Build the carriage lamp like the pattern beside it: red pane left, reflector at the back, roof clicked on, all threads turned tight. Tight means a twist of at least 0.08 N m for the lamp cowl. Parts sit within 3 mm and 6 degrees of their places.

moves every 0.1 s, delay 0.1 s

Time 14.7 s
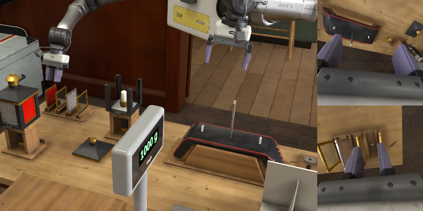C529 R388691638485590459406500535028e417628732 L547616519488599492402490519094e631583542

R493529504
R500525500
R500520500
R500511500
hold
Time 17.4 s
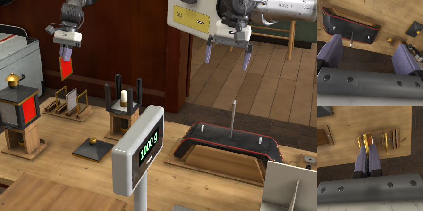C529 R412657624486591462406500535003e412619721 L547616519488599492402490519094e631583542

R546478474501499499500e495492462
R547481474501499499500
R546483474502500499500
R547485473
R548486472
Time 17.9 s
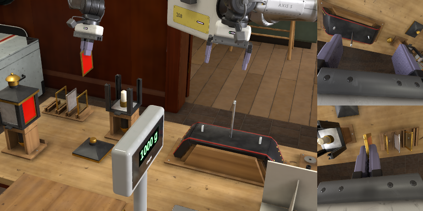C529 R436647610487592464406500535003e411616698 L547616519488599492402490519094e631583542

R549489473501500500500
R549490473501499499500
R549492473501499499500
R548494473501500499500
R547497473
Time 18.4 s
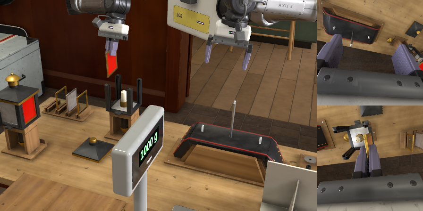C529 R462641595487593466406500534003e418615670 L547616519488599492402490519094e631583542

R544500475e523497457
R532506482e518499470
R517510490500500500500
R506508497
hold
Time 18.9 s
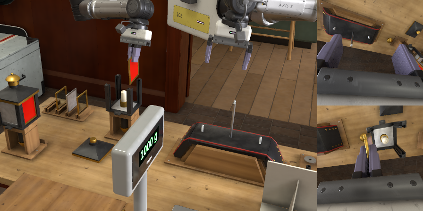C529 R478644585488593466406500535003e425615656 L547616519488599492402490519094e631583542

R500500500
hold
hold
R500502500
R499505500501500500500
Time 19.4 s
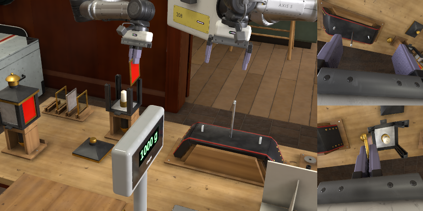C529 R478644585488593466406500535003e425615656 L547616519488599492402490519094e631583542

R499506500
R499505499
R500504498
R500504498
R500505500499500500500
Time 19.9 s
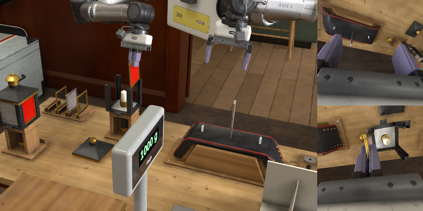C529 R478647584488594467406500535003e426617656 L547616519488599492402490519094e631583542

R500507501498500501500
R501510503496500501500
R501515504495500501500
R501522504495500502500
R501527503496500502500
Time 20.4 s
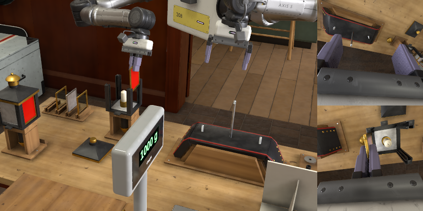C529 R478654586485591461406500535003e425622658 L547616519488599492402490519094e631583542

R501530502
R500531501
R500528500
R500522500
R500515500
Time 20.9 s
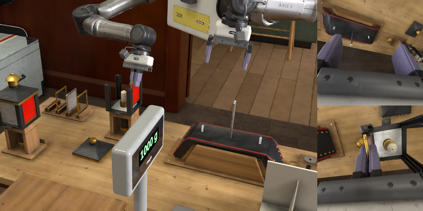C529 R479669586485590459406500535003e426631661 L547616519488599492402490519094e631583542

R500510500
R500505500
hold
hold
R500501500500500500525
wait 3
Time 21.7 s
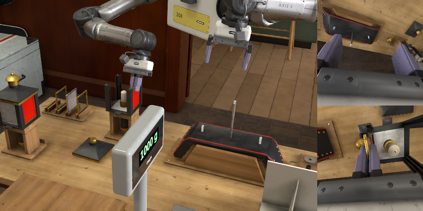C529 R479671586485590459406500535003e427632661 L547616519488599492402490519094e631583542

hold
R500500500
hold
hold
R500494500
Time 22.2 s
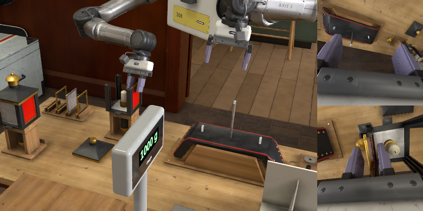C529 R479672586485590459406500535028e427632661 L547616519488599492402490519094e631583542

R500485500
R499473501
R496463502e493476498
R486461508
R472467517
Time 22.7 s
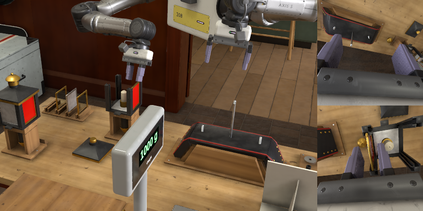C529 R476657587485590459406500535028e424623662 L547616519488599491402490519094e631583542

R461482524
R455496528
R454508528501500499500
R455516528
R455520527
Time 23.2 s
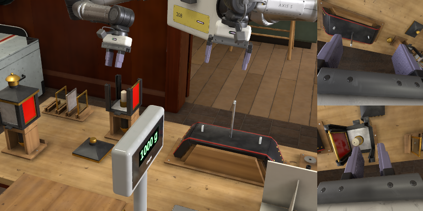C529 R454656602486590460406500535028e413621687 L547616519488599492402489519094e631583542

R456523527e492503551
R457525526e495502548
R458528526
R460530525
R461531525
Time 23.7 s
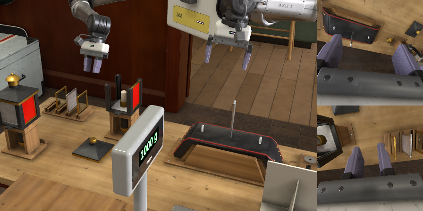C529 R431669616486590460406500535028e412624712 L547616519488599492402490519094e631583542

R462532524501500500500
R462534523
R465537521e505506522
R469539519e505507516
R478538514e504508509
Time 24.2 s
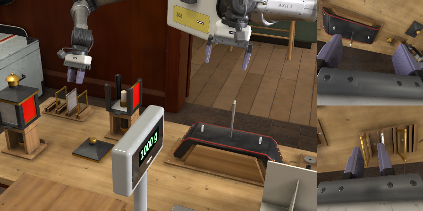C529 R413688628486591460406500535028e415627726 L547616519488599492402490519094e631583542

R489534507
R497528502
R500523500
R500516500
hold
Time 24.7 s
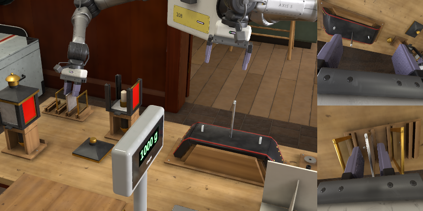C529 R410703630486591460406500535028e416633725 L547616519488599492402490519094e631583542

hold
hold
R500500500500500500472
hold
hold
hold
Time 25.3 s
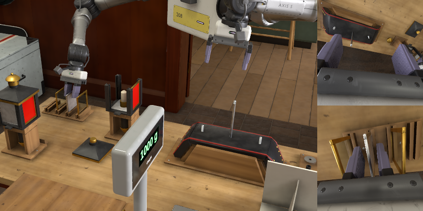C529 R410703630486591460406500535017e416633725 L547616519488599492402490519094e631583542

hold
hold
hold
hold
R500494500
R500484500
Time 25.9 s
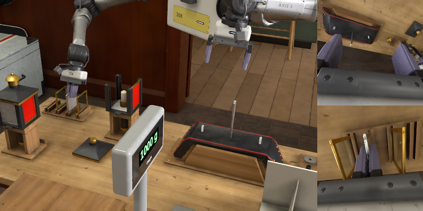C529 R410702630486591460406500535003e416633726 L547616519488599492402490519094e631583542

R500471499500499500500
R501460498501496501500
R505455496503492501500e493476500
R508454494505486501500
R510458491505483501500
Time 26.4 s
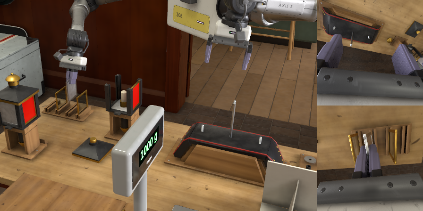C529 R412682629489592463403498523003e414623726 L547616519488599492402490519094e631583542

R513462489505481501500
R516465488505481501500
R517467486504481501500
R519469484504481501500
R521471482504481500500
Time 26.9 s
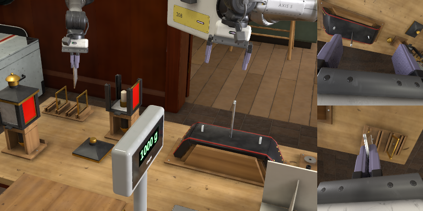C529 R420663622499595468401495488003e411615718 L547616520488599492402490519094e631583542

R522472481503481500500
R523474480503481500500e497485473
R524476479502481499500
R525477478502480499500
R526479478501480499500
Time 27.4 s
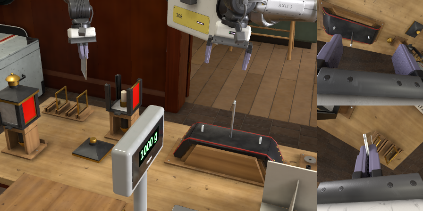C529 R432650611510596475411497454003e409608702 L547616519488599492402490519094e631583542

R527481477501481499500
R527483477501481498500
R528484476500481498500
R528486476499481498500
R529488475499481498500
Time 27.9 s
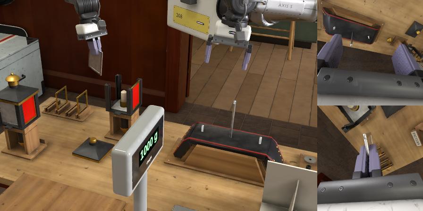C529 R447641598521596481433500426003e412605684 L547616519488599492402490519094e631583542

R530490475499481498500
R531492474498481497500
R532497472498482497500
R534504470499485497500e518503463
R529511474499489498500e517503468
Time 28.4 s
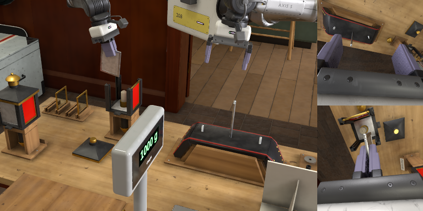C529 R463639584531594488461501408003e419606665 L547616520488599492402490519094e631583542

R517517485e510507483
R506516496499499500500e504510494
R500508500
hold
hold
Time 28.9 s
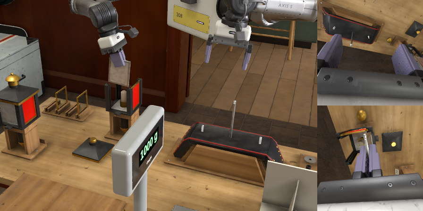C529 R468644579532594488465500406003e422608660 L547616519488599492402490519094e631583542

hold
R500503501
R500505501
R500506500
R501505500
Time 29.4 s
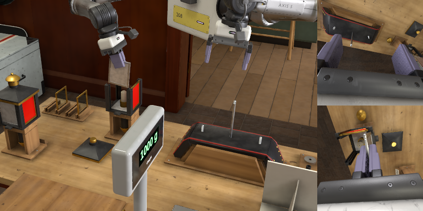C529 R468646580532594488465500406003e422609661 L547616519488599492402490519094e631583542

R501504500
R501503499
R501504499500500499500
R500507500500500498500
R498511501499500496500
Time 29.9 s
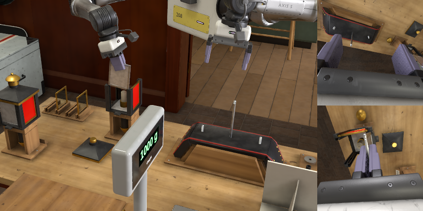C529 R468648580533594488465500406003e422611661 L547616519488599492402490519094e631583542

R497516501498500495500
R497522501498500495500
R498527501498500496500
R499530501
R500531500
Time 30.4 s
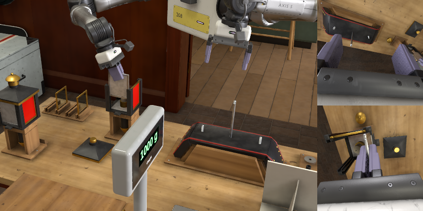C529 R466661580539591485465500406003e422620664 L547616519488599492402490519094e631583542

R500528500500500500500
R500523500
R500516500
R500510500
hold
